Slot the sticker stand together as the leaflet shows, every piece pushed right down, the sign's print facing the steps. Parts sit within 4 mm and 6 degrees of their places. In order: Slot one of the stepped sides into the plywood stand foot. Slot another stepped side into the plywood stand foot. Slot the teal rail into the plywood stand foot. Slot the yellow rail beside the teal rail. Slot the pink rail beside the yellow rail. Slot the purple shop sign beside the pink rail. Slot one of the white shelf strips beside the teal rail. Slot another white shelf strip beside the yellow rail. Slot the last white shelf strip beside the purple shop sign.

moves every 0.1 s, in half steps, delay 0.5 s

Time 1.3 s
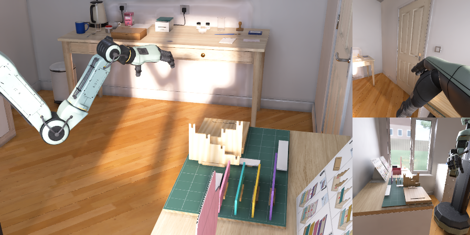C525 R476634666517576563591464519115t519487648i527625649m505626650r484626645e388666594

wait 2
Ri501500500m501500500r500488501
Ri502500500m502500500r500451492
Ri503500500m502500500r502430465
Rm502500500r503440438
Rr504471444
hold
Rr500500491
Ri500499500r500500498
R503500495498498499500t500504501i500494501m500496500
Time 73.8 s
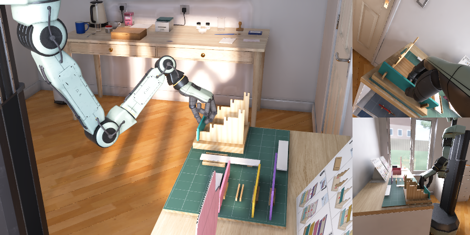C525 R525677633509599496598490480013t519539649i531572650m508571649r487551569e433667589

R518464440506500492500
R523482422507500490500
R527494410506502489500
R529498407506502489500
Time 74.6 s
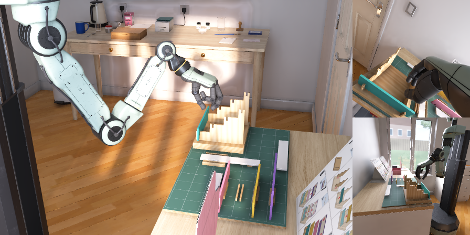C525 R529658620515599501597485480019t519537649i531575650m508575650r487549580e438666587

R531500408497502496500
R531500408495502497500
R531500408495504497500
R531500408495504497500
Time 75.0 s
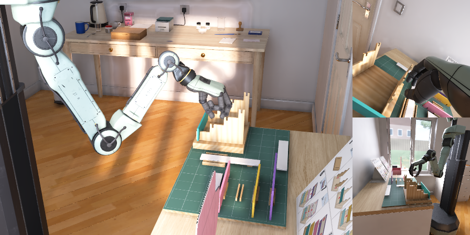C525 R536658599522598504595480478019t519537649i531575650m508575650r487549580e436669576

R531500408493502496500
R531500408491502495500
R529500407492504494500
R528500408493504492500
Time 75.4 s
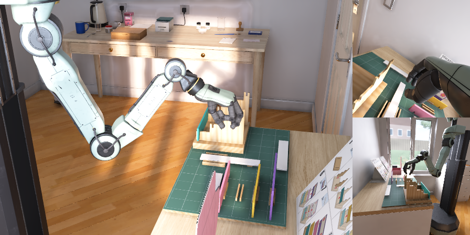C525 R543658578524597502595477478019t519537649i531575650m508575650r487549580e438669569

R529502411491504491500
R527508415491502491500
R522522428493502492500
R518538444493502492500
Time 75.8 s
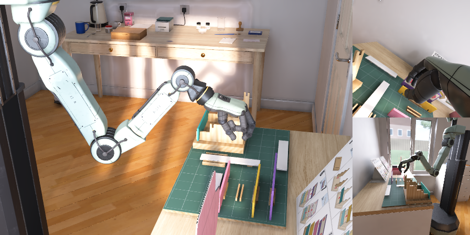C525 R550658557526597497594474477019t519537649i531575650m508575650r487549580e441668562

R511550467
R504554484497502496500
R502546496
R500532500
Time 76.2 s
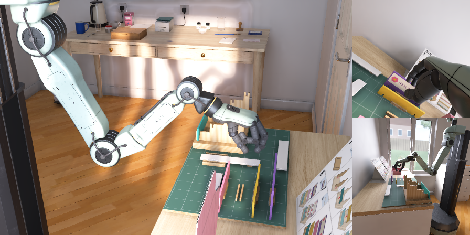C525 R556659537531595491592468477019t519537649i531575650m508575650r487549580e443667555

R499518502
hold
hold
hold
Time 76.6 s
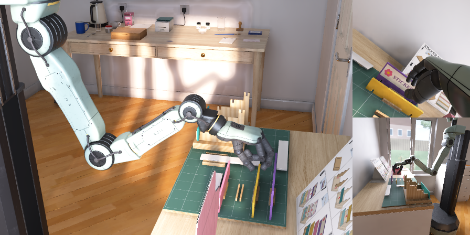C525 R559669528534593488590464477019t519537649i531575650m508575650r487549580e438668554

hold
R500506500502500501500
R501516498
R501528498503500504500
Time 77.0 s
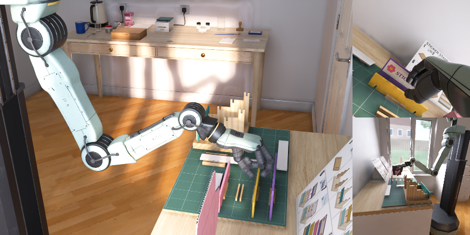C525 R559673528535593488590463477019t519537649i531575650m508575650r487549580e436669554

R500536500504498505500
R500538500505498503500
R500536500504500502500
R500526500
R500514500502500501500
R500506500
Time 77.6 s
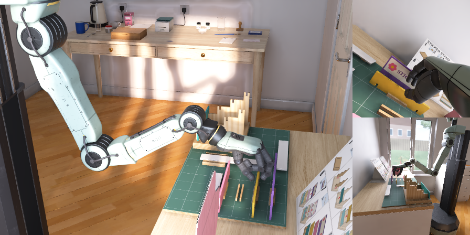C525 R559677527533594489591465476019t519537649i531575650m508575650r487549580e436670554

hold
hold
hold
Rt500503500i500496500m500497500
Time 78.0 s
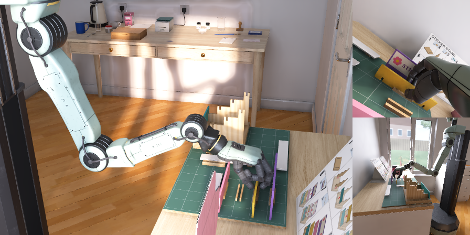C525 R559684528532594492591467476019t519537649i531575650m508575650r487549580e434670554

Rt500505500i500494500m500496500
Ri500494500m500496500
Rt500504500i500494499m500495500
Rt500504500i500494499m500495500
Rt500504500i500494500m500495500
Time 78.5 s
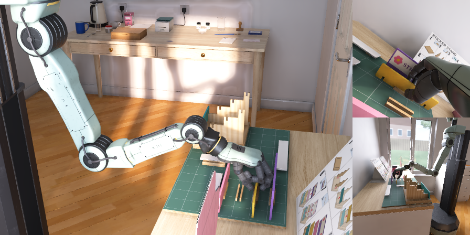C525 R559685528531595492592468476019t519537649i531575650m508575650r487549580e434670554

Rt500499500i499500500m500495500
Rm500498500
Rt501507498i499497499m500498499r500500499
Rt501514496i499494498m499497498r500500496
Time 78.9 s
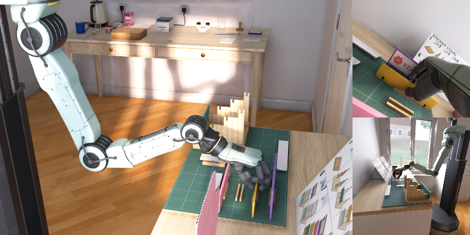C525 R559685528531595492592468476007t519542649i531567650m508569650r487549580e434670554

Rt502518495i499492498m499495497
Rt501515495m499494497r500500496
R500496500i498492497r500500497
R501492498r500500497
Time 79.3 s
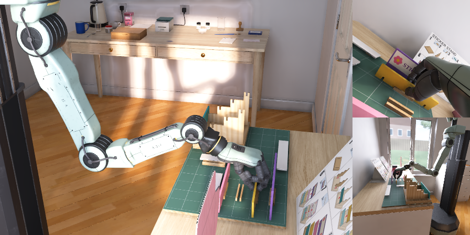C525 R559685528531595492592468476005t519541649i530566650m508565650r487549580e434670554

R500482500r500500497
R499468506r500501497
R496452516
R494436524r500501497
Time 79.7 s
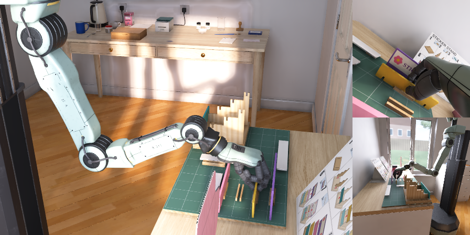C525 R559685528531595492592468476001t519545648i531565650m508566650r487549575e434670554

R493424535
R489416546503500499500
R486412552r500501498
R488410553503498499500
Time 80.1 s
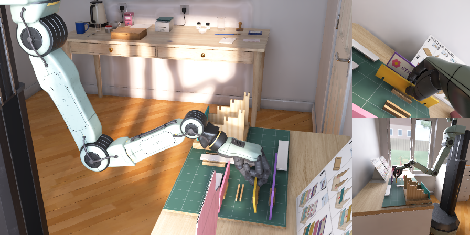C525 R559681528532595492591468476001t519544648i530564650m508565650r487549572e435670554

R488416557504498500500
R486426561504498500500
R483444570505498498500
R480462580505498498500
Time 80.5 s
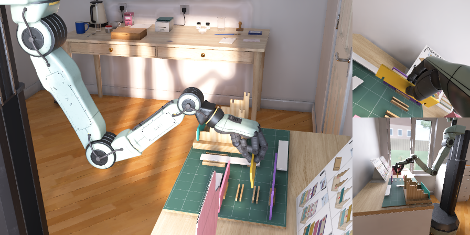C525 R557662537532594493591467475001t519544648i530564650m508565650r487550569e439668555

R478478588507498499500
R477490594509498500500
R477498599509498500500
R476500601506500501500
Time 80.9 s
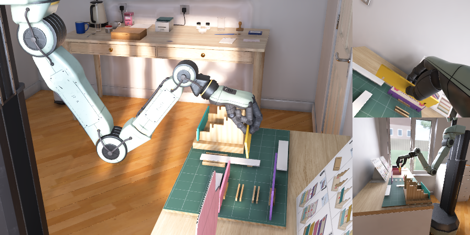C525 R554645550534594496591466475001t519544648i530564650m508565650r487551567e447665559

R476500601505500503500
R476500601506498505500
R477502599503498506500
R478508597500498509500
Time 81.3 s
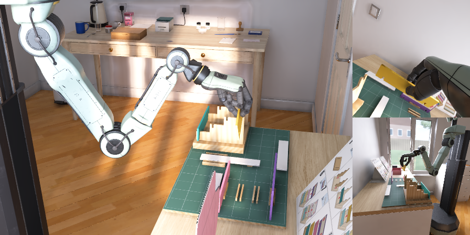C525 R549641571535594502591467475001t519544648i530564650m508565650r487551567e448665566

R480516598498498512500
R482526594496500516500
R482538590493500517500
R483546584492500516500
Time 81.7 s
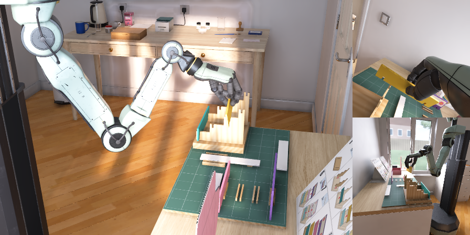C525 R544641593533594505592470474001t519544648i530564650m508565650r487551567e446664576

R486546569493500514500
R488542553494500511500
R493534535496500507500
R496522516498500504500
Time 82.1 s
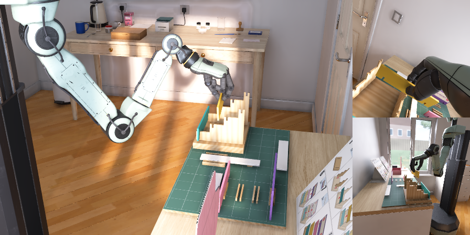C525 R539646615523597503594478474001t519544648i530564650m508565650r487551567e447662587

R498510504
R500504500
hold
R500500500
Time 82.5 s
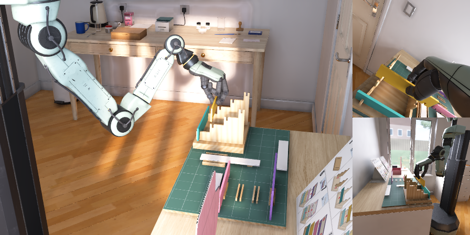C525 R536656629514599497596486475001t519544648i530564650m508565650r487551567e446660595

hold
hold
R500500500
R502502501
R504504500499502497500
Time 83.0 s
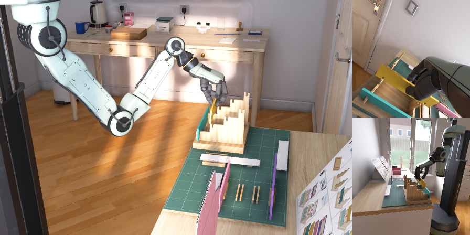C525 R536658630513599497596487475001t519544648i530564650m508565650r487551567e445660595

R505506498500504496500
R505508498500504496500
R504508500500504496500
R504508500
R502508501
R502510501501500498500
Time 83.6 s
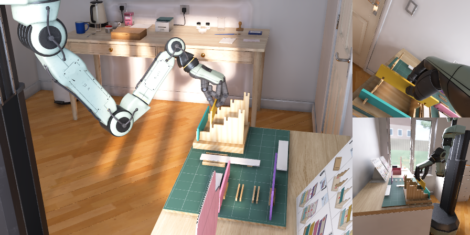C525 R536659630514599496596486474001t519544648i530564650m508565650r487551567e445660595

R500512500
R498510499
R500510500
R500512500
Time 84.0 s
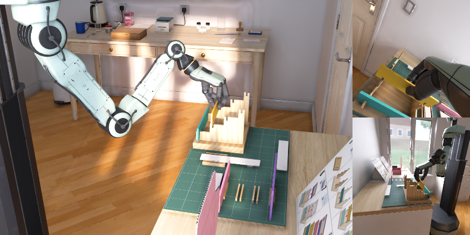C525 R538661630516599496594483472001t519544648i530564650m508565650r487551567e444661595

R500512500
R500510500
R500510500
R500510500
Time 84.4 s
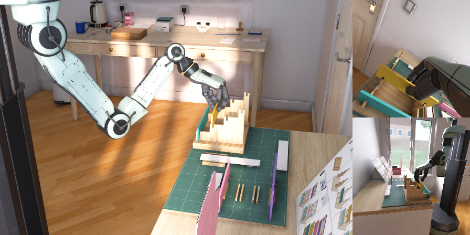C525 R538663630517599496594483472001t519544648i530564650m508565650r487551567e442662594

R500510500
R500510500
R500510500
R498510499
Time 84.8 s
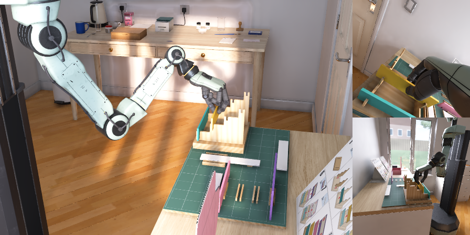C525 R538666630517599496594483472001t519544648i530564650m508565649r487551567e441662593

R498508499
R500508500
hold
R500506500
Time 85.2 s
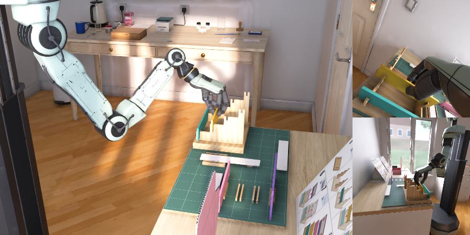C525 R538668630517598496594483472001t519544648i530564650m508565649r487551567e441663592

hold
hold
Rt501507498i499496498m500497498
R500504500t500501500i500499500m500499500
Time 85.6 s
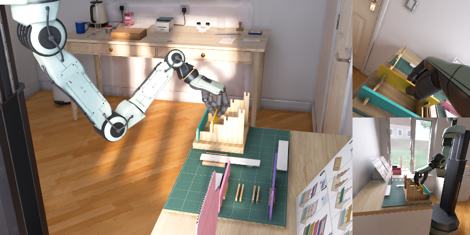C525 R538669630517598497594482472001t519545648i530564650m508565649r487551567e440663592

Rt500499500i500501500m500501500
R500502500
R500500500t500499500i500501500m500501500
R500496500i500501500m500501500
R500494500t500495500i500506500m500505500r500500501
R500492500t501493500i500509500m500508500r500498506
R500480500t501494500r500497508
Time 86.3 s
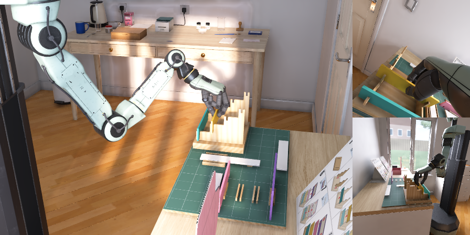C525 R538669630517598497594483472004t518543649i530566650m508567650r487551567e440663592

R499464497t501498500r500497508
R500448496r500500506
R499438488501500498500r500500504
R498442470504500497500
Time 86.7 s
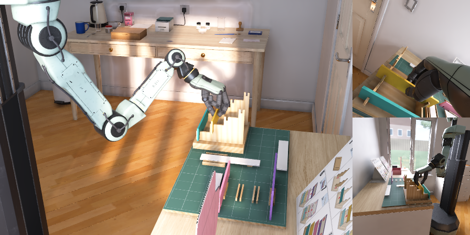C525 R538668630517599496594483472010t518540649i530569650m508570650r487551568e440663592

R499452450504498497500r500500502
R498472427506498497500
R497488410507500495500
R498496402505500494500
